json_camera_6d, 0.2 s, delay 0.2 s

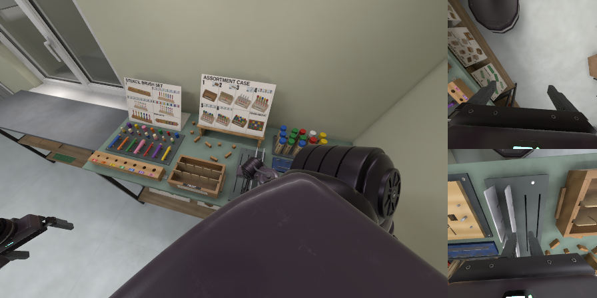R 119 138 762, 7 33 94, -97 -19 14, 24. L -558 288 487, 0 58 81, -76 53 -38, 110. Base. Head -41 54. Camera 1632, 0 -58 -81
{"right": {"position": [0.119, 0.138, 0.762], "rotation": [-0.225, 0.926, -0.304, -0.972, -0.191, 0.136], "gripper": 0.024}, "left": {"position": [-0.558, 0.288, 0.487], "rotation": [0.653, 0.616, -0.442, -0.758, 0.531, -0.379], "gripper": 0.110}, "base": [0.000, 0.000, 0.000], "head": [-0.711, 0.948]}

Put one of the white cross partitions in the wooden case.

{"right": {"position": [0.143, 0.157, 0.769], "rotation": [-0.239, 0.923, -0.302, -0.968, -0.204, 0.145], "gripper": 0.024}, "left": {"position": [-0.558, 0.288, 0.487], "rotation": [0.653, 0.616, -0.440, -0.758, 0.531, -0.380], "gripper": 0.110}, "base": [0.000, 0.000, 0.000], "head": [-0.710, 0.948]}
